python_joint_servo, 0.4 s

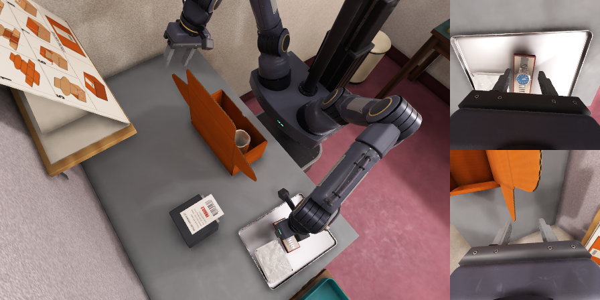R joints -20 22 12 65 -41 85 -62, 542 -154 1090, 42 -13 -90, 91 1 42, 58. L joints 22 30 4 75 -22 70 -114, 503 424 835, 0 0 -100, -98 20 0, 58. Torso joints 359. Base. Camera 779 392 1685, -29 -33 -90, -82 57 5
right.servo_j([-0.345, 0.382, 0.211, 1.140, -0.709, 1.476, -1.077])
right.gripper.move(0.058)
left.servo_j([0.382, 0.515, 0.062, 1.311, -0.386, 1.223, -1.986])
left.gripper.move(0.058)
torso.move(0.359)
base.move(0.000, 0.000, 0.000)

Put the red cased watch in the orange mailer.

left.servo_j([0.388, 0.524, 0.060, 1.323, -0.388, 1.200, -1.984])
left.gripper.move(0.051)
